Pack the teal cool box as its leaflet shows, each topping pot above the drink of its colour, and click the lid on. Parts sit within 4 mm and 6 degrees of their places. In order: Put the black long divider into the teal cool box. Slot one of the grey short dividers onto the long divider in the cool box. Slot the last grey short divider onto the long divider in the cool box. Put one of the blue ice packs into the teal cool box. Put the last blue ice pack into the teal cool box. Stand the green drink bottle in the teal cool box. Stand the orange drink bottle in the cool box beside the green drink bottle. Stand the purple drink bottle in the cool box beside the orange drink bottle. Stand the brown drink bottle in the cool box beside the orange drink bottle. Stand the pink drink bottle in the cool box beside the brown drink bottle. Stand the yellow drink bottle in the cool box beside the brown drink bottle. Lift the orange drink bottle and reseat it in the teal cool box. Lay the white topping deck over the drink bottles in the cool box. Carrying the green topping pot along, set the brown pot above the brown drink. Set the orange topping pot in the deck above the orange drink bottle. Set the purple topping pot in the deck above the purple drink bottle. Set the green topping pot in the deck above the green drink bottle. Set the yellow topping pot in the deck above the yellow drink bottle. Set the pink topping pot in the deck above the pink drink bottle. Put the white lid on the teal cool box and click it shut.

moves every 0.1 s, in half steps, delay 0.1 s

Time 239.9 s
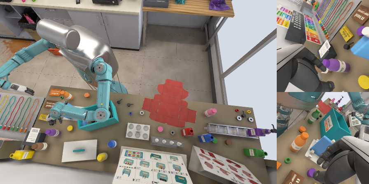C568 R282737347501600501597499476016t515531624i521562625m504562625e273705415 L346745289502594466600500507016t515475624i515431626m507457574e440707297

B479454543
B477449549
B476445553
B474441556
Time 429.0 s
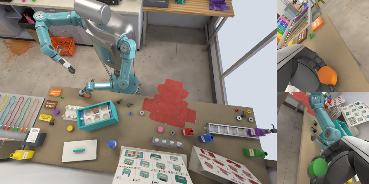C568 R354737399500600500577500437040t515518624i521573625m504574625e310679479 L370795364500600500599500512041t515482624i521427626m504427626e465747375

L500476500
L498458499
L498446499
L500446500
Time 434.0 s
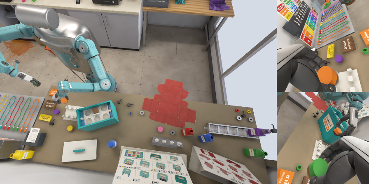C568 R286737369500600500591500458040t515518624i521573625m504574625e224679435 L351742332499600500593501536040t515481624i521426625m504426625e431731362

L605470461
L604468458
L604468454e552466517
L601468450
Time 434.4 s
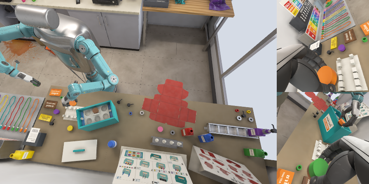C568 R286737369500600500591500458040t515518624i521573625m504574625e224679435 L373736324499600500593501536040t515481624i521426625m504426625e447723366

L599470447
L596470443
L594472438
L592478437
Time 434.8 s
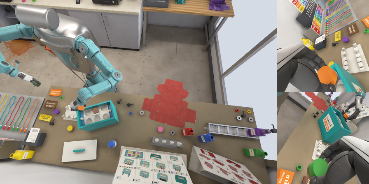C568 R286737369500600500591500458040t515518624i521573625m504574625e224679435 L392730314499600500593501536040t515481624i521426625m504426625e454716368

L583510441
L573548449
L549584464
L529598479
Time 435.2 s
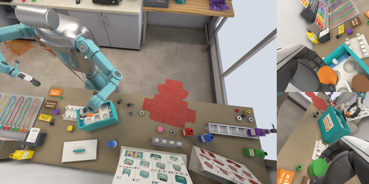C568 R286737369500600500591500458040t515518624i521573625m504574625e224679435 L412731300499600500593501536040t515481624i521426625m504426625e455713367

L512586490t501496500i500502500
L504562497
L500532500
L500510500
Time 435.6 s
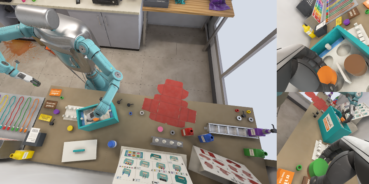C568 R286737369500600500591500458040t515518624i521573625m504574625e224679435 L416748297499600500593500536040t516481624i521426625m504426625e454718370

L500500500
hold
hold
L502508501
L503516499
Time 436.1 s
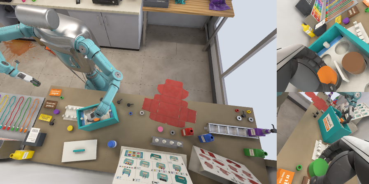C568 R286737369500600500591500458040t515518624i521573625m504574625e224679435 L416750298500600500593500536040t516481625i521426625m504426625e454719370

L503520499
L500518500
hold
L500504500
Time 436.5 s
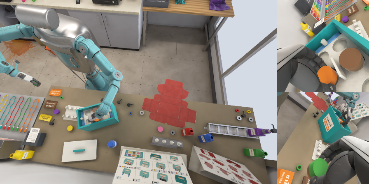C568 R286737369500600500591500458040t515518624i521573625m504574625e224679435 L416754297500600500593500536040t516481625i521426625m504426625e454720371

L500500500
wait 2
Lt500498500i500501500m500501500
Lt499500500i500500501m500501500
Lt500501500i500499500m500499500
Lt500502500i500498500m500498500
Lt500502500i500497500m500497500
Lt500503500i500497500m500497500
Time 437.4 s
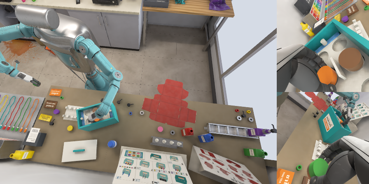C568 R286737369500600500591500458040t515518624i521573625m504574625e224679435 L416754297500600500593500536043t516483625i521424625m504425625e454720371

Lt500503500m500496500
Li500498500
hold
hold
hold
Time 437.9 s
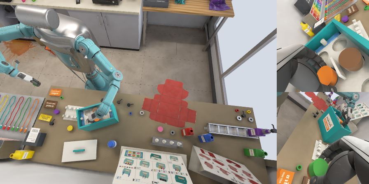C568 R286737369500600500591500458040t515518624i521573625m504574625e224679435 L416754297500600500593500536050t516486625i521421626m504420625e454720371

hold
L499492502
L497480501
L498456499
L498434499
L494414499500502500500
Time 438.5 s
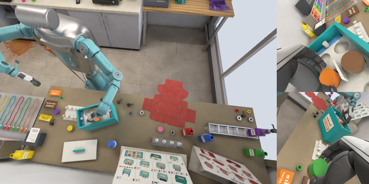C568 R286737369500600500591500458040t515518624i521573625m504574625e224679435 L416749298500600500593500536050t516486625i521421626m504420625e454719370

L482406500500504500500
L451422500500506500500
L419450497500506500500
L400488494500506500500
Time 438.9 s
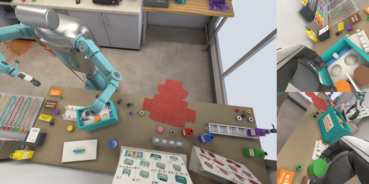C568 R287736369500600500591500458040t515518624i521573625m504574625e224679435 L411732297500600500594500534050t516486625i521421626m504420625e452713364

L394516496500506500500
L394530500500506500500
L394532502499506502500
L394532505499504502500
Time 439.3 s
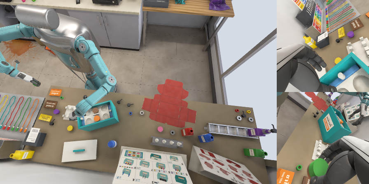C568 R286737369500600500591500458040t515518624i521573625m504574625e224679435 L392732297500600500595500530050t516486625i521421626m504420625e441716358

L394532509500504500500
L395532512500504500500
L395532517499506502500
L396532519499506502500
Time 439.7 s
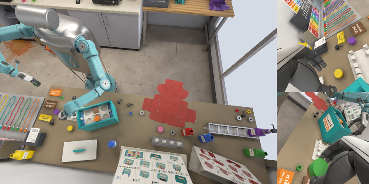C568 R286737369500600500591500458040t515518624i521573625m504574625e224679435 L370738298501600500596499527050t516486625i521421626m504420625e429721354

L398532525500506500500
L399532527500504500500
L400532530499504502500
L401532533499504502500
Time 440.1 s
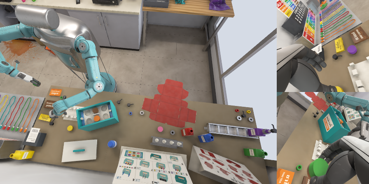C568 R286737369500600500591500458040t515518624i521573625m504574625e224679435 L346746304501600500597499523050t516486625i521421626m504420625e416725353

L401532537500506500500
L401532540500506500500
L404534543
L410542544499504502500
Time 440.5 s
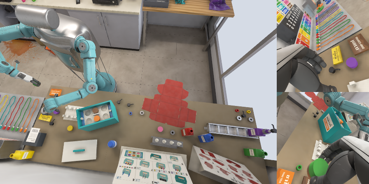C568 R286737369500600500591500458040t515518624i521573625m504574625e224679435 L328752310501600500598499519050t516486625i521421626m504420625e403728353

L418556542499506502500
L434574534500506500500
L452590525500506500500
L470600516499506502500
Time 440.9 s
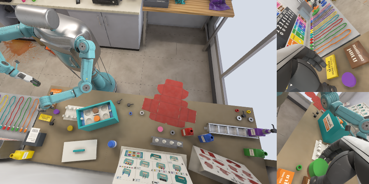C568 R286737369500600500591500458040t515518624i521573625m504574625e224679435 L309762319500600500599500516050t516486625i521421626m504420625e391731358

L482600509
L491580504500504500500
L497556501
L499528502
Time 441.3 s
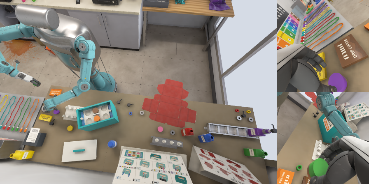C568 R286737369500600500591500458040t515518624i521573625m504574625e224679435 L303784322500600500599500512050t516486625i521421626m504420625e386736363

L502510501
hold
hold
hold
L501516498t500504500i500496500m500497500
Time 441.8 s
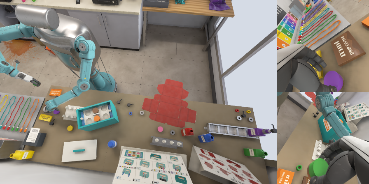C568 R286737369500600500591500458040t515518624i521573625m504574625e224679435 L303787322500600500599500512050t516486625i521421626m504420625e386736363

L501532498
L502538501
L500530500
L500518500499500502500
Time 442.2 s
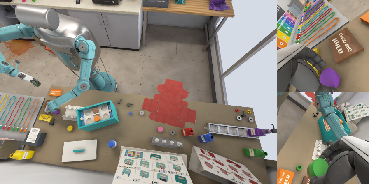C568 R286737369500600500591500458040t515518624i521573625m504574625e224679435 L304793322500600500599500512057t515489625i521417626m504418625e384737364

hold
hold
hold
Lt500495500i500505500m500505500
hold
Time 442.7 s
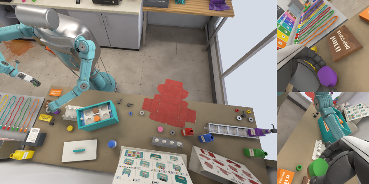C568 R286737369500600500591500458040t515518624i521573625m504574625e224679435 L304795322500600500599500512057t515489625i521417626m504418625e384738365

Lt500495500i500505500m500505500
Lt500496500i500505500m500505500
Lt500496500i500505500m500505500
Lt500496500i500506500m500505500
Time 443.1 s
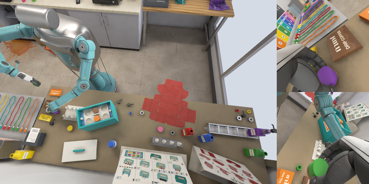C568 R286737369500600500591500458040t515518624i521573625m504574625e224679435 L304795322500600500599500512046t516484625i521423626m504424625e384738365

Lt500495500i500506500m500505500
Lt500498500i500502500m500501500
Lt500496499i500502499
Lm500500499
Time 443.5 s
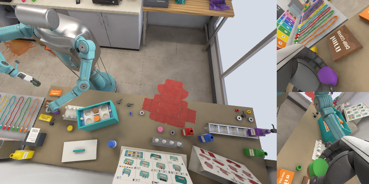C568 R286737369500600500591500458040t515518624i521573625m504574625e224679435 L304795322500600500599500512040t516483625i521427626m504428626e384738365

L500488500
L500464500
L501436498500502500500
L504412496500504500500
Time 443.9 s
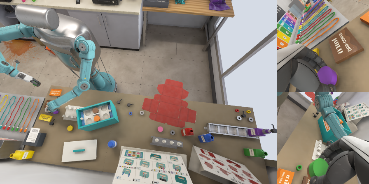C568 R286737369500600500591500458040t515518624i521573625m504574625e224679435 L304790322500600500599500512040t516482624i521427625m504427625e385737364

L517402488500504500500
L533402479501506498500
L551412465501506498500
L567428456502506501500
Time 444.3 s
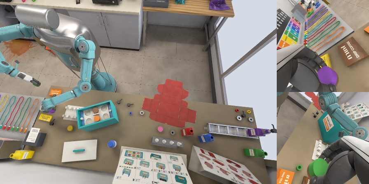C568 R286737369500600500591500458040t515518624i521573625m504574625e224679435 L308770319500600499600500508040t516482624i521427625m504427625e390733359

L579442450502506501500
L584448448500506500500
L588452450500506500500
L591452454500506500500
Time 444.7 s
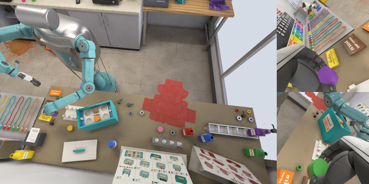C568 R286737369500600500591500458040t515518624i521573625m504574625e224679435 L325758308500600500600500504040t516482624i521427625m504427625e399727353

L593454457
L593452462501504498500
L595452467501506498500
L596452470500506500500
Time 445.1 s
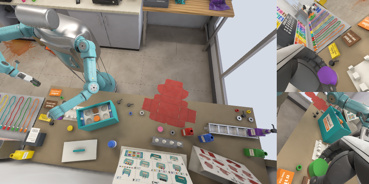C568 R286737369500600500591500458040t515518624i521573625m504574625e224679435 L344748300500600500600500500040t516482624i521427625m504427625e409722350

L598452474500506500500
L598452478501506498500
L600450483501506498500
L600452488
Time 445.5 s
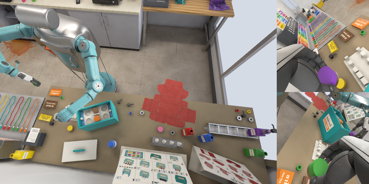C568 R286737369500600500591500458040t515518624i521573625m504574625e224679435 L365738294500600500600500496040t516482624i521427625m504427625e419715348

L601454491500504500500
L601456495500506500500
L598478498500508500500
L590518499501508498500
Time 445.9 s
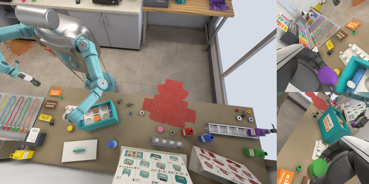C568 R286737369500600500591500458040t515518624i521573625m504574625e224679435 L386729293499600500600501492040t516482624i521427625m504427625e428709349

L572560500501508498500
L543586499501506498500
L521588499500504500500
L506570501500504500500
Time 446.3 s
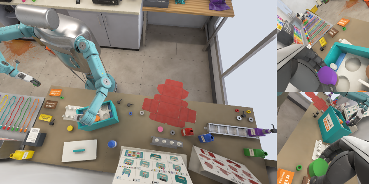C568 R287737369500600500591500458040t515518624i521573625m504574625e224679435 L399742293500600501599500487040t516482624i521427625m504427625e435710352

L502544501
L500520500
hold
hold
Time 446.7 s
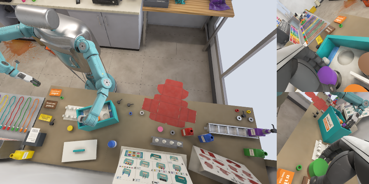C568 R286737369500600500591500458040t515518624i521573625m504574625e224679435 L399750293500600500599501485040t516482624i521427625m504427625e434714353

L500508500
L502516501
L502520501
L500516500
L500510500
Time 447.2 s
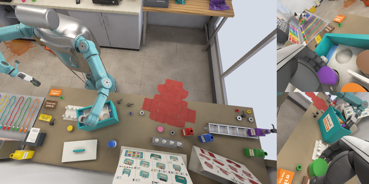C568 R286737369500600500591500458040t515518624i521573625m504574625e224679435 L400752293500600500599500485040t516482624i521427625m504427625e434715354

hold
L500500500
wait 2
Lt500498500i500501500
Lt499500500i500501500m500500501
Lt500501500i500499500m500499500
Lt500502500i500498500m500498500
Lt500502500i500497500m500497500
Lt500503500i500497500m500497500
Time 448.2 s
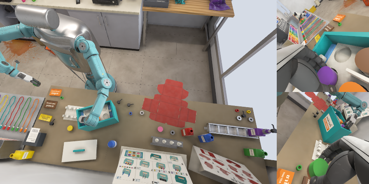C568 R286737369500600500591500458040t515518624i521573625m504574625e224679435 L400754293500600500599500485043t515484624i521426625m504426625e434716354

Lt500502500i500496500m500496500
hold
hold
hold
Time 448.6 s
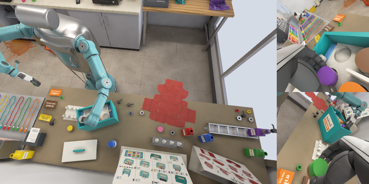C568 R286737369500600500591500458040t515518624i521573625m504574625e224679435 L400754293500600500599500485049t515486624i521422625m504422625e434716354

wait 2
R513490493500492500500 L500480500
R527478482500484500500 L498456499
R540466473500476500500 L492432503e508474493
R547460470500470500500 L481426511
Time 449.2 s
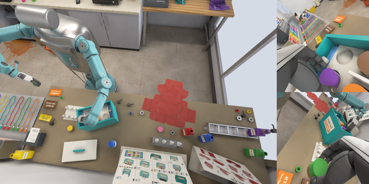C568 R289734367500600500593500463040t515518624i521573625m504574625e225678431 L399749293500600500599500485050t515486624i521421625m504421625e434714353

R541464476500474500500 L455446527
R529476483500482500500 L427474542
R513488491 L411490552
R504496496 L409494552
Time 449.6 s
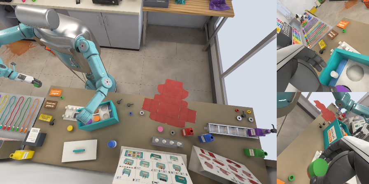C568 R297728362500600500598500480040t515518624i521573625m504574625e231677421 L391738298500600500599500485050t515486624i521421625m504421625e435713353

L409496552
L409496551
R500500500500498500500 L413496548
L418496546
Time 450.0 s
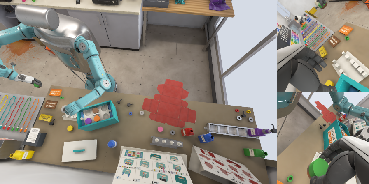C568 R298727361500600500598500481040t515518624i521573625m504574625e232677420 L372737309500600500599500485050t515486624i521421625m504421625e431719354

L436498537
L458500526
L478500513
hold
